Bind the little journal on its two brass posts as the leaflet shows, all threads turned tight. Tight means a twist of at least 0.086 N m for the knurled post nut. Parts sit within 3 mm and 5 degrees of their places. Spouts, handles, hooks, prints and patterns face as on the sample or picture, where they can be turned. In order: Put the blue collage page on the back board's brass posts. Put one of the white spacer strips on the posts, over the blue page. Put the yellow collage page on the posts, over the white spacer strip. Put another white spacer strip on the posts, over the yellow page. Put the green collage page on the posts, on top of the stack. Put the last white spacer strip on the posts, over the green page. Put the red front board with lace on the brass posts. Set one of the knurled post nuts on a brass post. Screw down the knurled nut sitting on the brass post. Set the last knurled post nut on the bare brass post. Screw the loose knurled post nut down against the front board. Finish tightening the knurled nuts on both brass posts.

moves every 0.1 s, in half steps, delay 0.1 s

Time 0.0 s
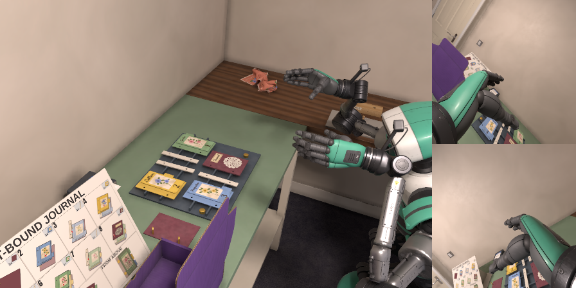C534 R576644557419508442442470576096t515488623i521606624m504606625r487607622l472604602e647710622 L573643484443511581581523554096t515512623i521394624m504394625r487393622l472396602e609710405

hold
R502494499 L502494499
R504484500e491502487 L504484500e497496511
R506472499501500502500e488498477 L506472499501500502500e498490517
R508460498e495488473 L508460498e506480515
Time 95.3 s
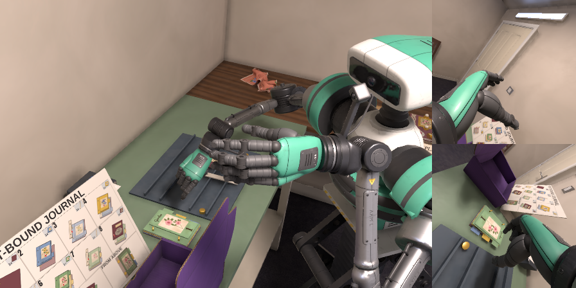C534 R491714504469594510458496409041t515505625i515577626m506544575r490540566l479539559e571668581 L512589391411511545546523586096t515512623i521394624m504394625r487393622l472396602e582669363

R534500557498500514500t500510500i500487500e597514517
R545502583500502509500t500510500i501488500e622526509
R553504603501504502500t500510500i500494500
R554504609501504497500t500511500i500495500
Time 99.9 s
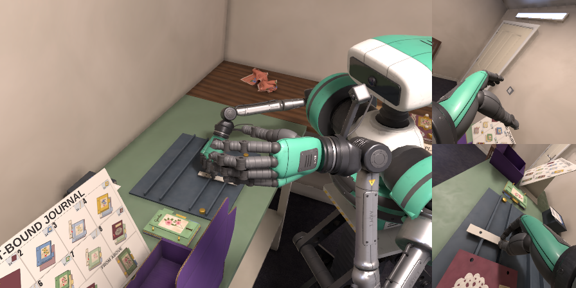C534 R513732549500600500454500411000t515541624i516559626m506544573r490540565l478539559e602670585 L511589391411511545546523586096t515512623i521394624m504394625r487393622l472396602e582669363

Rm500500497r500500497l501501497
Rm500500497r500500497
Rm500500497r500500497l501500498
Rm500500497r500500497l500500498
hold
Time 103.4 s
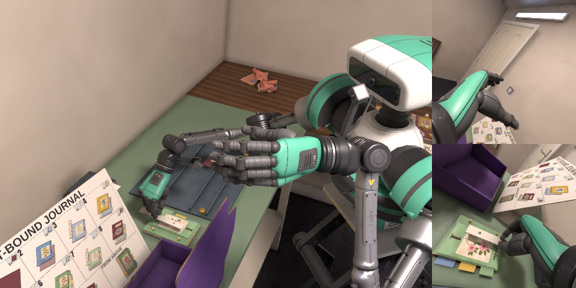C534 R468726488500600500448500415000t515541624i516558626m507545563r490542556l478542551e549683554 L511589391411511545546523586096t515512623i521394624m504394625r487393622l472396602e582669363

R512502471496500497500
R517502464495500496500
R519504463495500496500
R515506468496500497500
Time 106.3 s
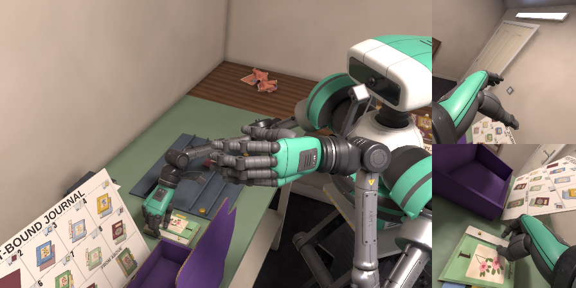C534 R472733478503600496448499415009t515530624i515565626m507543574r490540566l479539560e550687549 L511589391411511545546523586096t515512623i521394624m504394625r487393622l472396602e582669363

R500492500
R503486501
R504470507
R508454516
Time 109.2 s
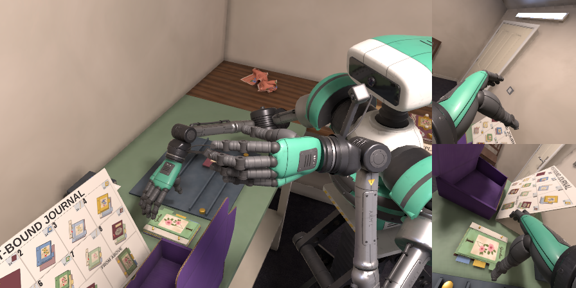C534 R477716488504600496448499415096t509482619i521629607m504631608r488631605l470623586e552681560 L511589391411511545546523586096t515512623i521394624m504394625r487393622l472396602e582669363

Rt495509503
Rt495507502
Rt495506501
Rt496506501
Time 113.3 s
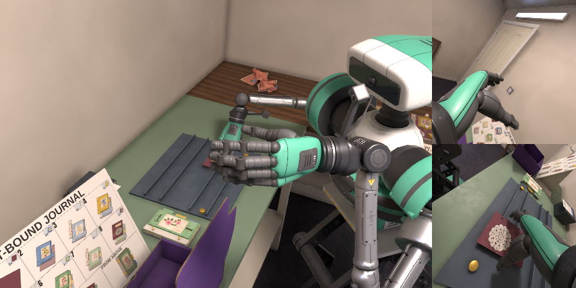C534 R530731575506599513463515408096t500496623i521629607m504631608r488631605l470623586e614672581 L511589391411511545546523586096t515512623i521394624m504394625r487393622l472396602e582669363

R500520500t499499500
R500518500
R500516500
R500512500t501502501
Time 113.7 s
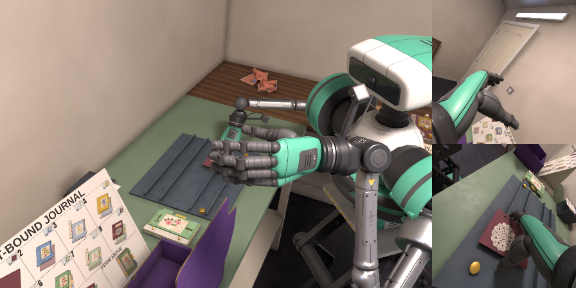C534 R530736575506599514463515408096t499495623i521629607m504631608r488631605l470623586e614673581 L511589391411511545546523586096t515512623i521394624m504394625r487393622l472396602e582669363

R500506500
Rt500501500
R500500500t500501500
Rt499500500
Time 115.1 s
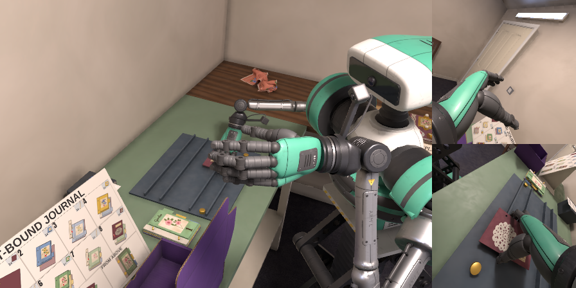C534 R530737575506599514463515408096t505509627i521629607m504631608r488631605l470623586e614674580 L511589391411511545546523586096t515512623i521394624m504394625r487393622l472396602e582669363

Rt497509500
Rt498509500
Rt501508500
hold
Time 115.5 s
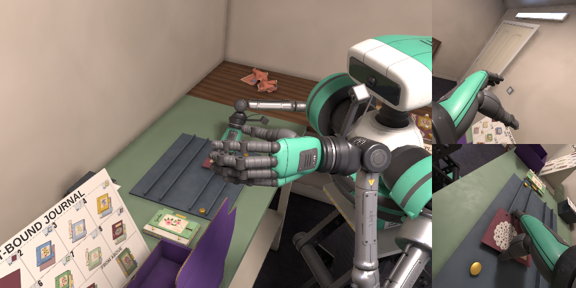C534 R530737575506599514463515408096t501515626i521631606m504631608r488631604l470623586e614674580 L511589391411511545546523586096t515512623i521394624m504394625r487393622l472396602e582669363

hold
R500498500r500499501e500492504
R500494500
R500484500
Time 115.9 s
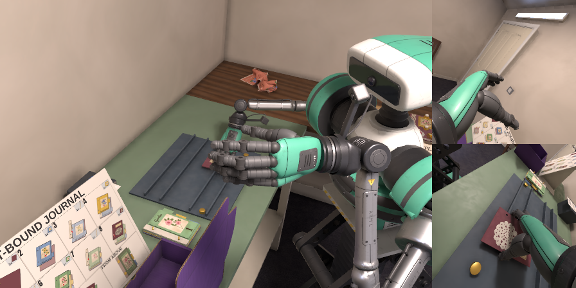C534 R530737575506599514463515408096t502516626i521632606m504631608r488632604l470623586e614673581 L511589391411511545546523586096t515512623i521394624m504394625r487393622l472396602e582669363

R498472496501500502500
R491456482506500511500
R478442466511500521500
R461438442517502536500
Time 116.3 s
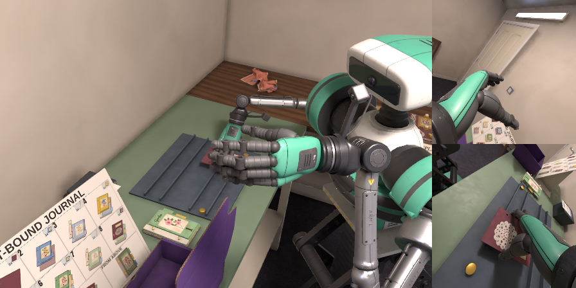C534 R529730573501599516462515409096t502516626i521632606m504631608r488632604l470623586e615672581 L511589391411511545546523586096t515512623i521394624m504394625r487393622l472396602e582669363

R449440423521502545500
R436450411519502544500
R429464406509502536500
R422480405496500522500
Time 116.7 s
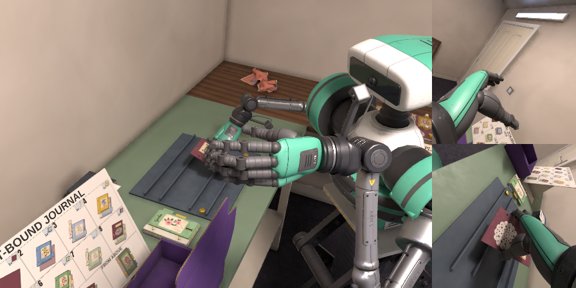C534 R516719557473592529456515411096t502516626i521632606m504631608r488632604l470623586e619675578 L511589391411511544546523586096t515512623i521394624m504394625r487393622l472396602e582669363

R418492403489498513500
R416498404486498507500
R418502403484500504500
R421508408485500497500
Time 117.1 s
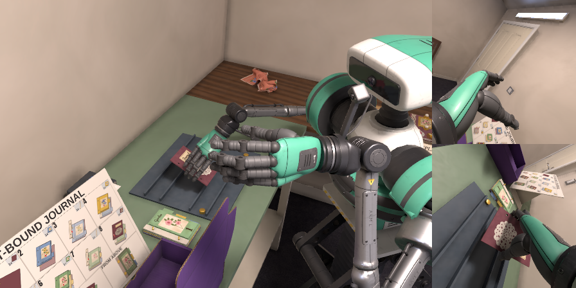C534 R501717539465591524456507411096t502516626i521632606m504631608r488632604l470623586e603678580 L511589391411511544546523586096t515512623i521394624m504394625r487393622l472396602e582669363

R425516417487500489500
R434526433493502477500
R443534446495502469500
R446538452494502463500e399534435
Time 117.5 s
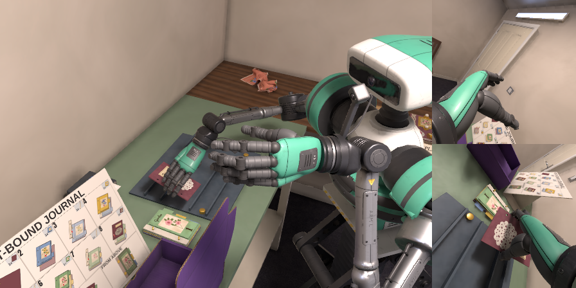C534 R485721520476596517455505411096t502516626i521632606m504631608r488632604l470623586e579676580 L511589391411511544546523586096t515512623i521394624m504394625r487393622l472396602e582669363

R446542447495502460500e403546413
R456536451496500466500
R470522464497500477500
R485512483499500489500
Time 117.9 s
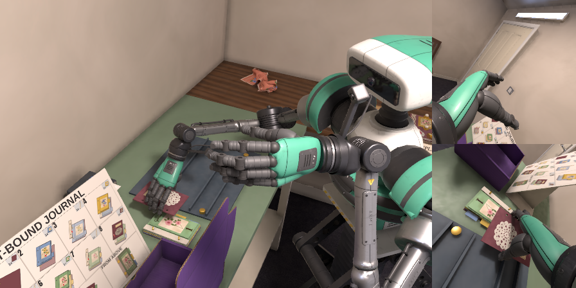C534 R476729510501599514457514411096t502516626i521632606m504631608r488632604l470623586e559683565 L511589391411511544546523586096t515512623i521394624m504394625r487393622l472396602e582669363

hold
R501500502500500500500
R501498502
hold
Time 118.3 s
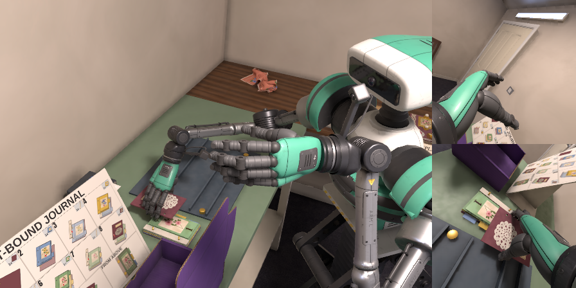C534 R475730508505599514458515411096t502516626i521632606m504631608r488632604l470623586e555683560 L511589391411511545546523586096t515512623i521394624m504394625r487393622l472396602e582669363

hold
hold
hold
R507498492
R512500480
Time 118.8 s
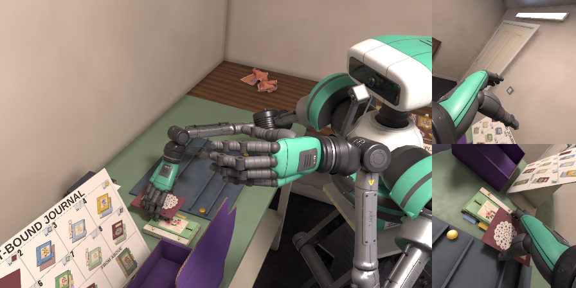C534 R475730508505599514457515411096t502516626i521632606m504631608r488632604l470623586e555683560 L511589391411511545546523586096t515512623i521394624m504394625r487393622l472396602e582669363

R525500465501500502500
R532500454
R538500447
R537500445502500499500
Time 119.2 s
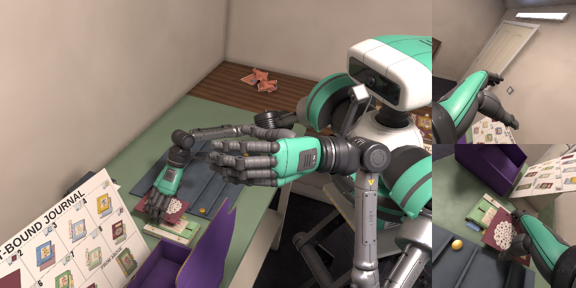C534 R479730502504599515457515411096t502516626i521632606m504631608r488632604l470623586e556685560 L511589391411511545546523586096t515512623i521394624m504394625r487393622l472396602e582669363

R535502450503500501500
R531502455
R521506471
R511508486
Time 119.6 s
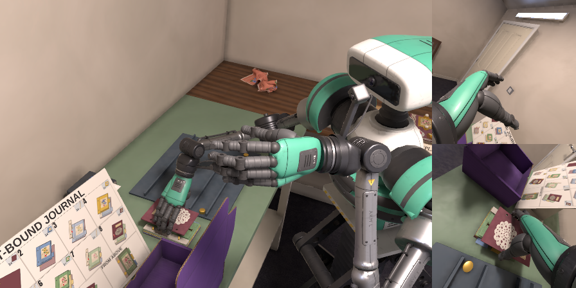C534 R486731492503599516457516411096t502516626i521632606m504631608r488632604l470623586e558687558 L511589391411511545546523586096t515512623i521394624m504394625r487393622l472396602e582669363

R504510495
R501510497
R500510500
R500512500
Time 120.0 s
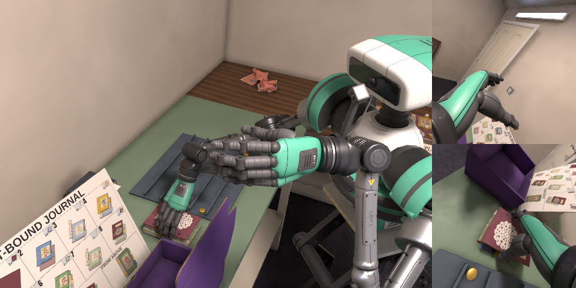C534 R488733490503599516457516411096t502516626i521632606m504631608r488632604l470623586e558688558 L511589391411511545546523586096t515512623i521394624m504394625r487393622l472396602e582669363

R500512500
R500514500
R501512502
R501508502
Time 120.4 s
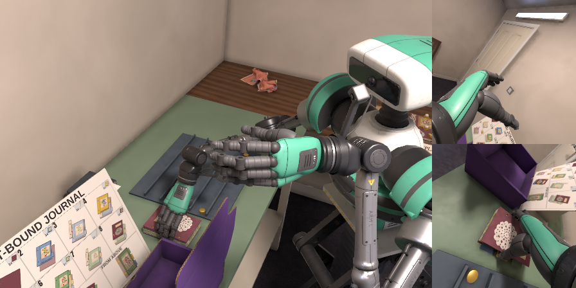C534 R488735490503599516457516411096t502516626i521632606m504631608r488632604l470623586e558689557 L511589391411511545546523586096t515512623i521394624m504394625r487393622l472396602e582669363

R500502500
hold
R500500500
hold
Rt500504500i500498501
Rt500501500i500499500r500499500
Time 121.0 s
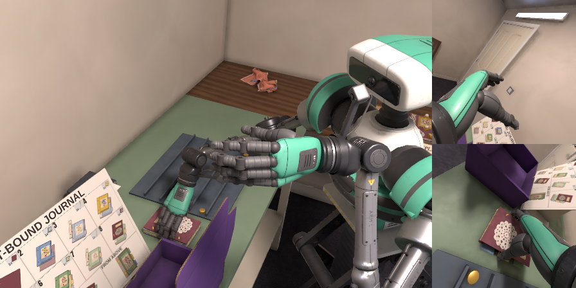C534 R488737490503599516457516411096t502516626i521632606m504631608r488632604l470623586e559689557 L511589391411511545546523586096t515512623i521394624m504394625r487393622l472396602e582669363

Rt500499500i500500501r500501499
R499498498t500499500i500500501l500501498
Rt500499500
R499498498t500498500i500499500
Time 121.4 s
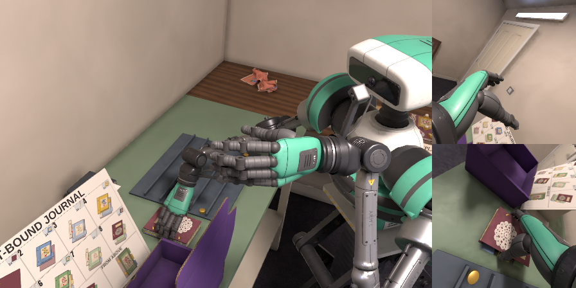C534 R488737490503599516457516411096t502514626i521632605m504631608r488632604l470623586e559689557 L511589391411511545546523586096t515512623i521394624m504394625r487393622l472396602e582669363

R499498498t502487497i500499500
R499492498t505473493i500499500r500499500l500501499
R501484497t507463488i500499501r500499501
R501470497t509465485r500499501l500501499
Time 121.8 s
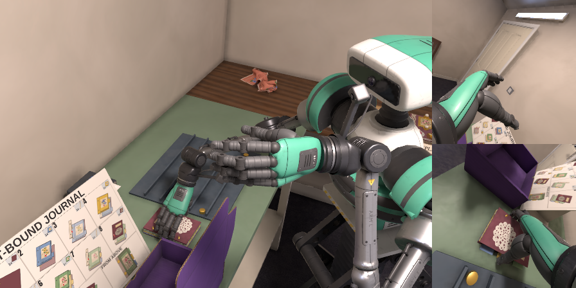C534 R487736489503599516457516411096t505501624i521631606m504631608r488632604l470624584e558689557 L511589391411511545546523586096t515512623i521394624m504394625r487393622l472396602e582669363

R499456498t507476488
R499436498t505488492l500500501
R500424500t502495495
R500432500l500501500
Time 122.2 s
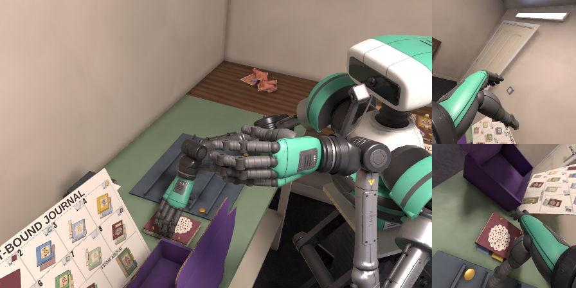C534 R487727489503599516457515411096t514466609i521630607m504631608r488631604l469625583e556687558 L511589391411511545546523586096t515512623i521394624m504394625r487393622l472396602e582669363

R500450500
R501474502
R500490500
hold
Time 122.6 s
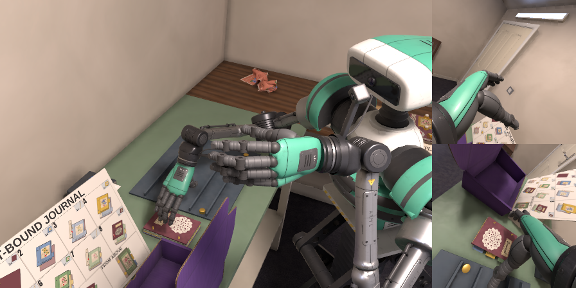C534 R487716489503599516457515411096t514464606i521630607m504631608r488631604l470624584e554684558 L511589391411511545546523586096t515512623i521394624m504394625r487393622l472396602e582669363

R502500499
Ri500499500
Rt501502503i499496504m500492503r500498501
Rt502508508i497490509m500461507r499475510l500495506
Rt502515513i495482514m501428490r500433502l504459521
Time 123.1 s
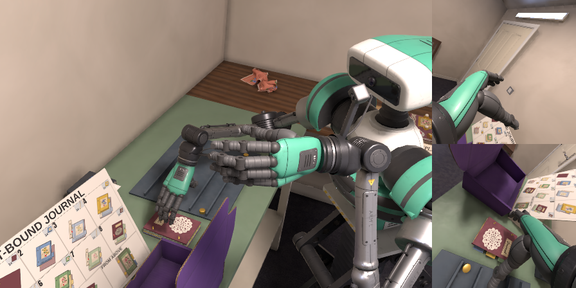C534 R487716489503599516457516411096t515465608i521628609m504626610r488630605l470624584e554684558 L511589391411511545546523586096t515512623i521394624m504394625r487393622l472396602e582669363

Rt498519513i495480513m502427467r501419476l508424506
Rt500516509i497484508m502454461r502439452l509424470
Rr502474460l505457457
Rt501504502m501495491r501494482l502489471
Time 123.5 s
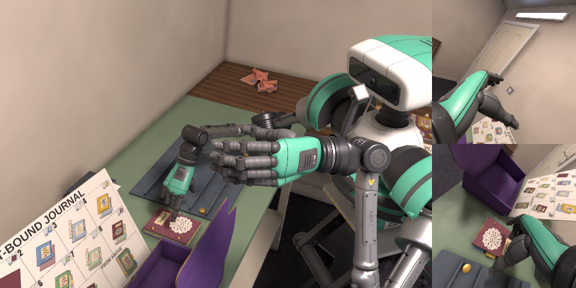C534 R487716489503599516457516411076t515485622i515607623m506546580r489543577l478541580e554684558 L511589391411511545546523586096t515512623i521394624m504394625r487393622l472396602e582669363

Rm500499497r501499496
Rr500500498l501500498
Rl501500498
Rr500500499
Rl500500498
